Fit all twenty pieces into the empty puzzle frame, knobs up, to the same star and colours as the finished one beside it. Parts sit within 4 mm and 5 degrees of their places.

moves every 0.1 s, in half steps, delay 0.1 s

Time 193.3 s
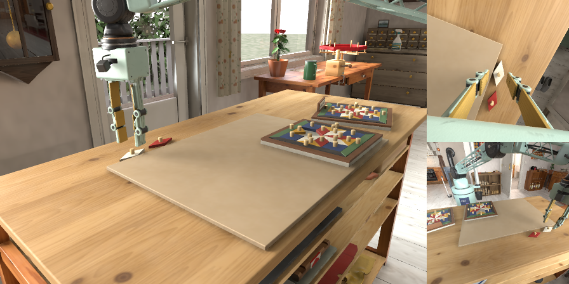C521 R439574470501600500413501549056e554471458

hold
hold
R497510500500504500472
R496520499500506500500
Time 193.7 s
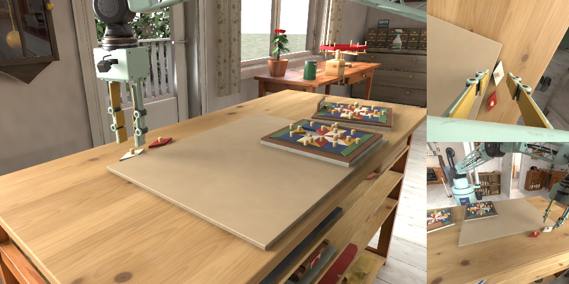C521 R439574470500600500413500549056e554470458

R494532501500506500500
R497532500
R497528500
R500520500
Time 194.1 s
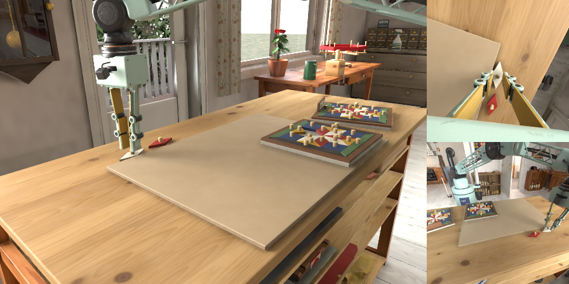C521 R438581470501600500415501552028e553475458

R500508500
R500502500
hold
R500500500500502500472
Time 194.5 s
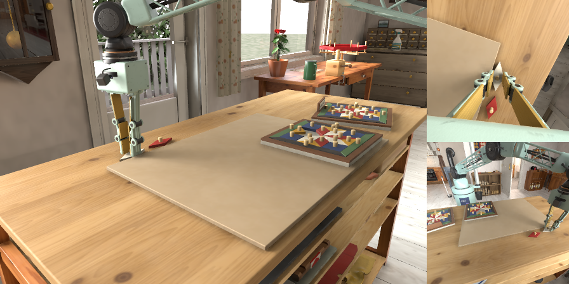C521 R438582470500600500415500552028e553475458

hold
hold
hold
hold
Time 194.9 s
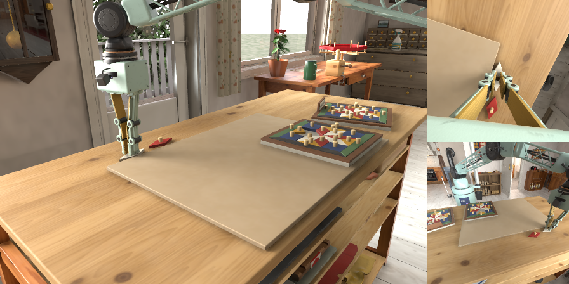C521 R438582470500600500415500553011e553475458

hold
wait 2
R500486500
R500472500
R503452500
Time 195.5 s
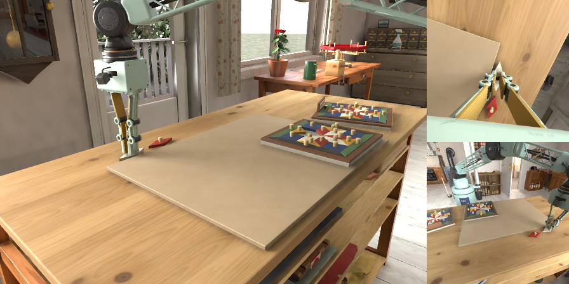C521 R438579470500600500415500553011e553473458

R507446500500498500500
R530442507500492500500
R552444513500488500500
R576462517500486500500
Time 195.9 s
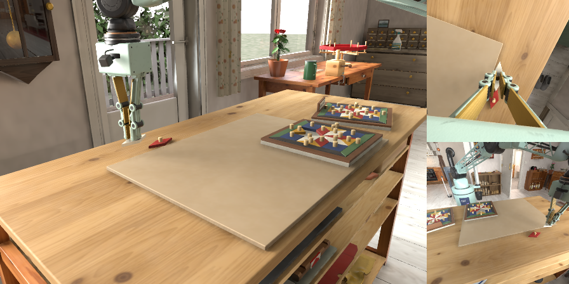C521 R444568471499600500412499548011e559458459

R591482521498482499500
R599496524500480497500
R609496526501478496500
R621498527501476496500
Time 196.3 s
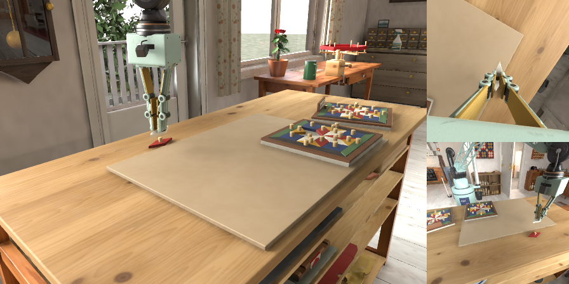C521 R464566476498600500406498535011e573432461

R630498529499474494500
R631496530499472494500
R631500530500472493500
R631500530500472493500
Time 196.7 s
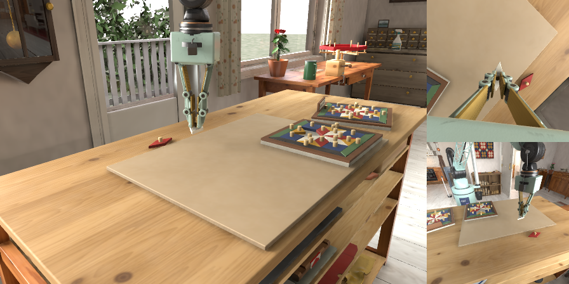C521 R492566482497600500401497515011e589412465

R628500530500474493500
R630498531500474493500
R630500531500472493500
R631500530500472493500
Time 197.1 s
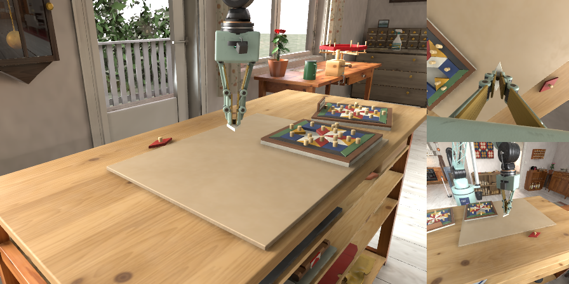C521 R520566489498600500400498495011e604398468

R630500531502474494500
R630500531501474496500
R630500531499472494500
R628500530500472493500
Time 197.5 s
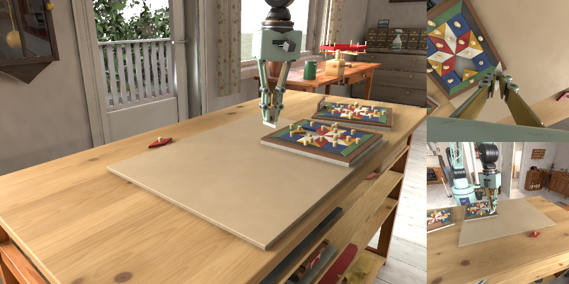C521 R548566495497600500403497475011e619388472

R618500528502476494500
R605502526502478494500
R584508520500482493500
R563514515499486494500
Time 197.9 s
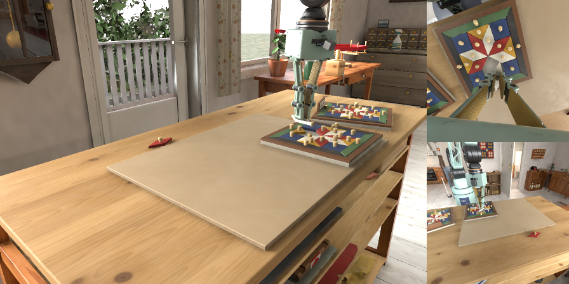C521 R571566500498600500408498460011e630381476

R535518510501492496500
R514518505
R500512503
hold
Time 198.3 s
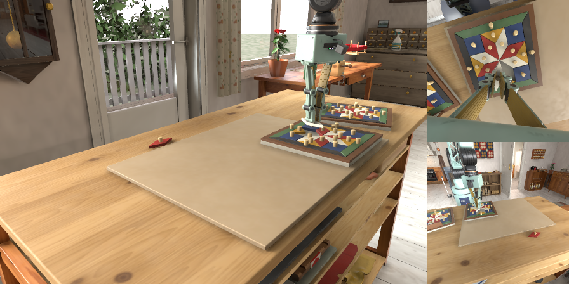C521 R576570501500600500410500457011e629382477

hold
hold
hold
R500508497
R501516496
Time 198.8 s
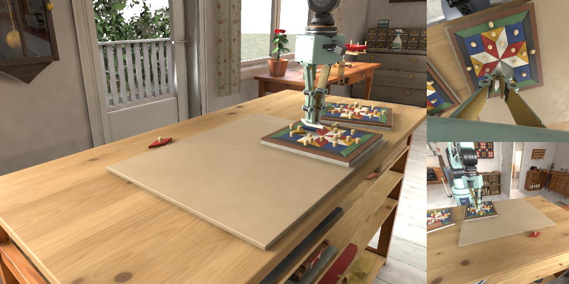C521 R576570501500600500410500457011e629383478

R500522497
R501520498
R500518500
R500514500
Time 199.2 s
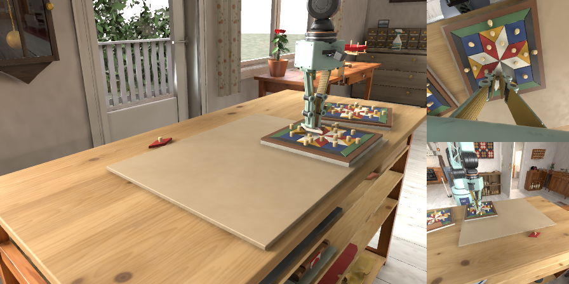C521 R576574501500600500410500457011e625385479

R500512500
R500510500
R500506503
R500502503
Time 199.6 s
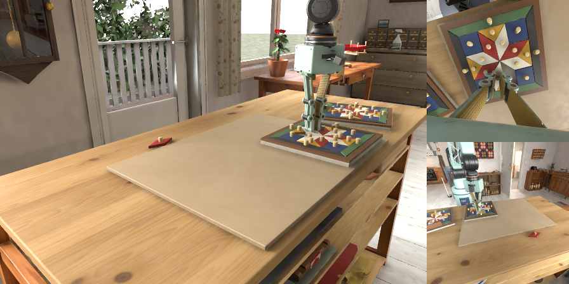C521 R576577501500600500410500457011e624386480

R499502502
R499502502
hold
hold
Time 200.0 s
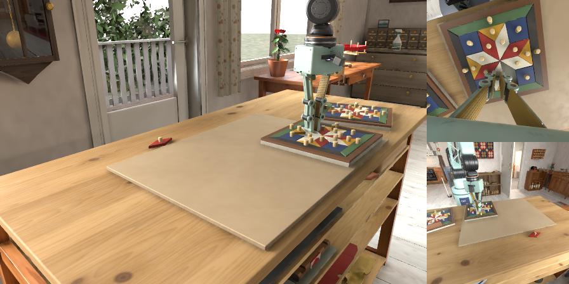C521 R576577501500600500410500457011e624386480

R500502500500498500510
hold
hold
hold
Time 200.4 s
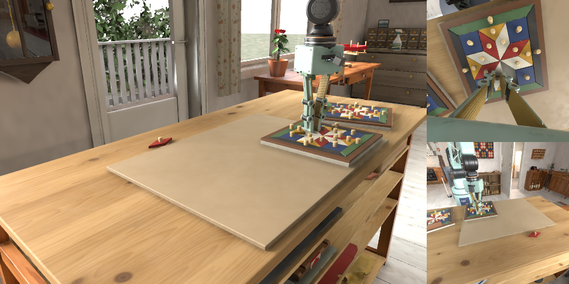C521 R576577501500600500410500456021e623387480

hold
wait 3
R500486500
R497470500500502500535
R488452499500504500500
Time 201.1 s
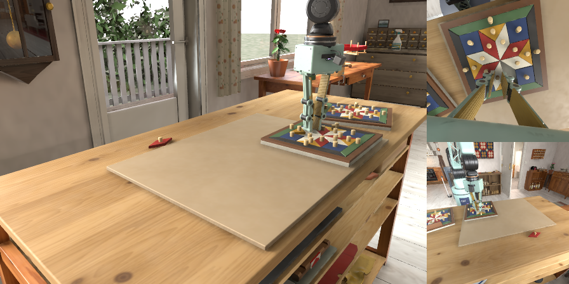C521 R576574501500600500410500456022e626385479

R468450500500508500500
R431462497500518500500
R393480495500528500500
R370496493498534499500
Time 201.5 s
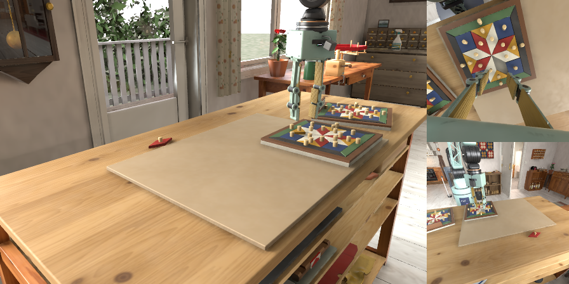C521 R562566501500600500405500468056e625384475

R363500493500536500500
R360502493500536503500
R361504492500536503500
R361504494499538504500
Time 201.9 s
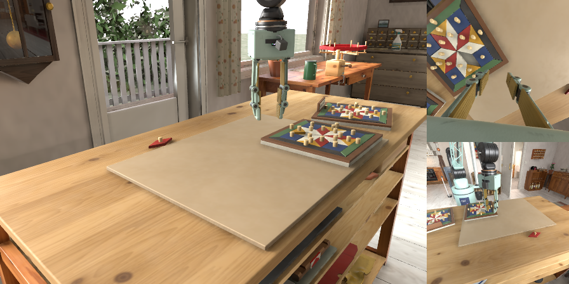C521 R533565499502600500400502494056e609395474

R358504492501538506500
R360502493501536506500
R360502493501536506500
R360506493501536506500
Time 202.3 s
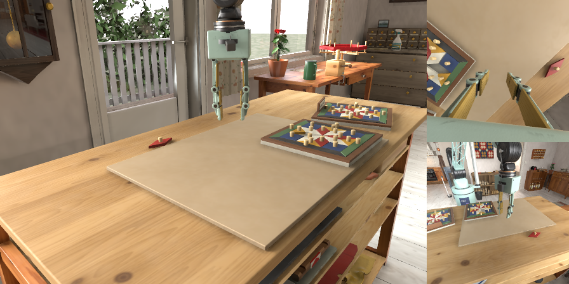C521 R504565498503600500402503522056e593410473

R360506493501536506500
R360504493501536506500
R361504494501536506500
R370508493501534508500
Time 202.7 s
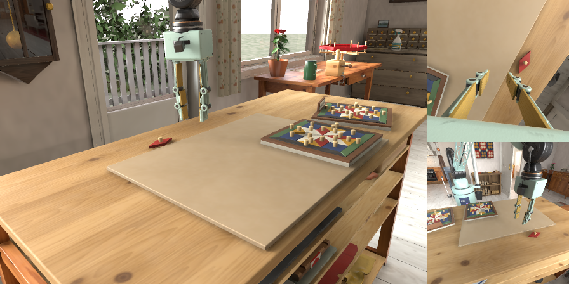C521 R475565497503600500412503547056e576430473

R383516495501532508500
R413530494501524506500
R441544497501514506500
R471542499
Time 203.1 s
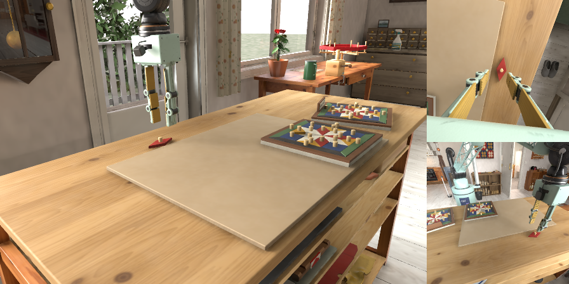C521 R456570495503600500421502562056e564451472

R489528502501502506500
R499514502
R499508502
R500502500
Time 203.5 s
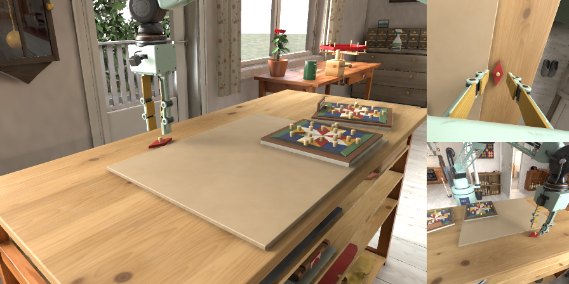C521 R455574496501600500422501562056e564452472

hold
hold
hold
R498510499500500500472
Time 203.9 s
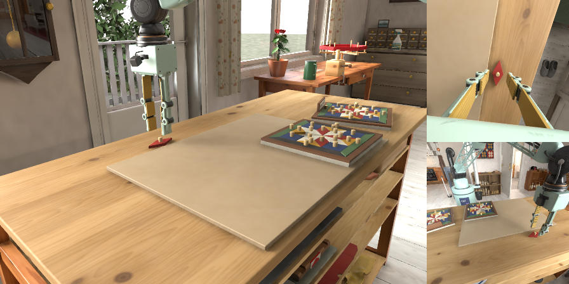C521 R455574495500600500422500562056e564452472

R498520499
R498530499
R500532500
R498528499
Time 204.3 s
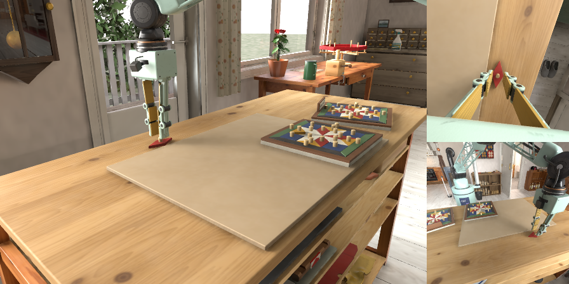C521 R455580495501600500422500562028e563454472

R500520500
R500508500
hold
hold
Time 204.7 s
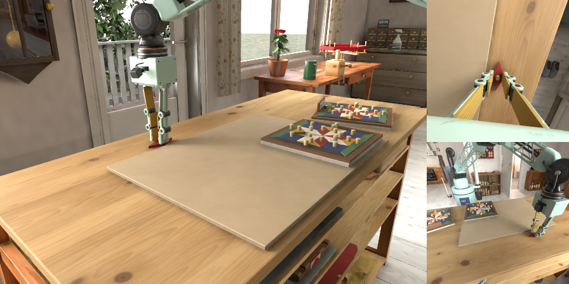C521 R455582495501600500422500562028e562456473

R500500500499502502472
hold
R500500500500500500500
hold
hold
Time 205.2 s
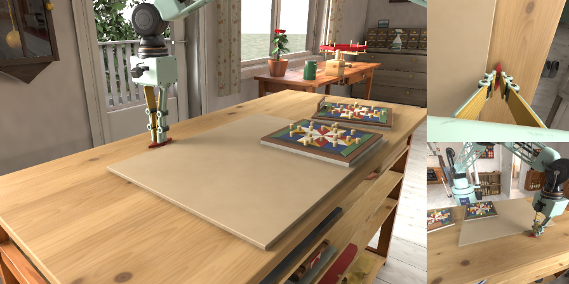C521 R455582495500600500422500563011e562455473

hold
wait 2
R500486500
R500470500
R503452500
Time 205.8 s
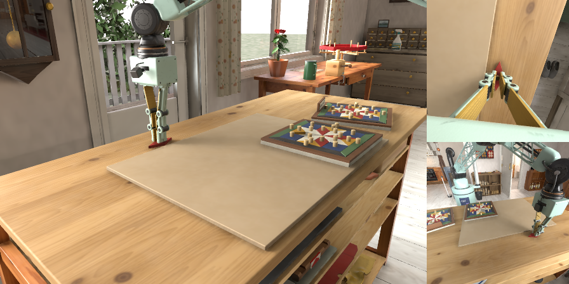C521 R454581495500600500422500563011e563454473

R510444500500502500500
R534440500500510500500
R563444501500520500500
R593466500498528499500
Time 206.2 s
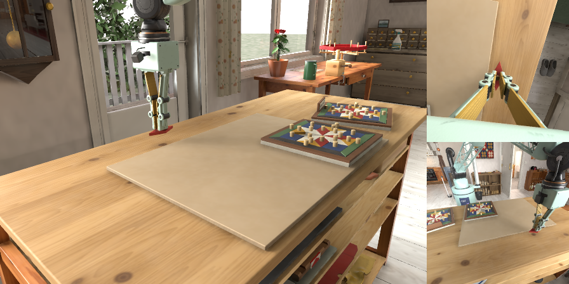C521 R459569495499600500425499567011e570440472

R613484500498534496500
R625496501498538496500
R632498498499540494500
R636498499499542494500
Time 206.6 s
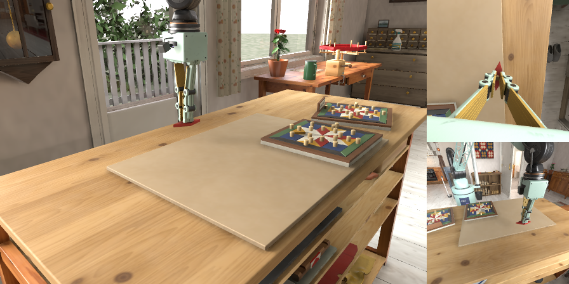C521 R483566495497600500445498583011e586417472

R636500502499542494500
R636498502497542493500
R635500500497542493500
R635500500499542492500
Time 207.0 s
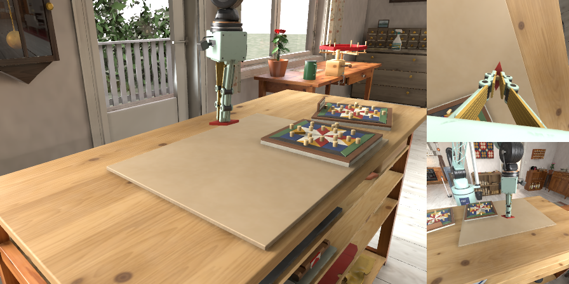C521 R512566495497600500473499596011e602401472

R635500500500542493500
R635500500499542494500
R633500499499542494500
R626500499497538493500
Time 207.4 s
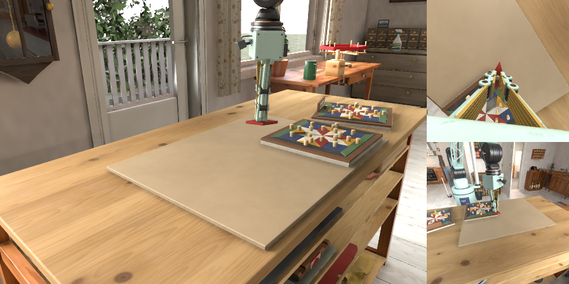C521 R541566495497600501504499600011e617389472

R613502500497534493500
R595506501499530494500
R573512501499524494500
R544516500499514494500
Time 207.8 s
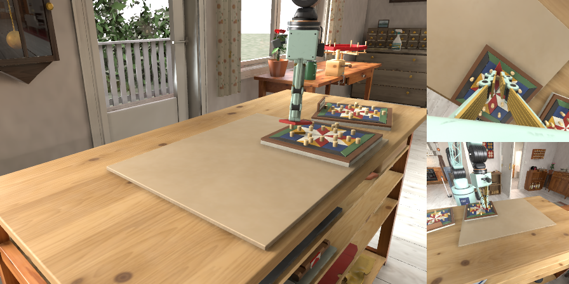C521 R564566495498600500528501596011e627383473

R519518501499506494500
R504514501
hold
hold
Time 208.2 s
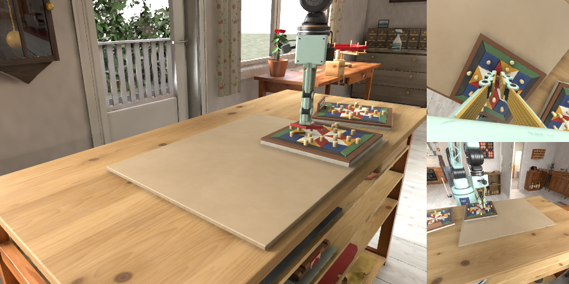C521 R568570495500600499533500595011e625384474

R499500502
hold
hold
R498510499
R498518499
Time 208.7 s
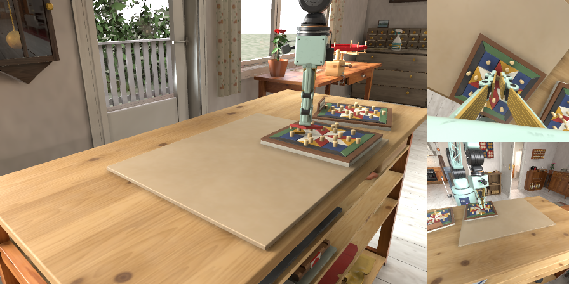C521 R568570495500600500533500595011e625384474

R497522500
R500518500
R500516500
R500514500502502501500
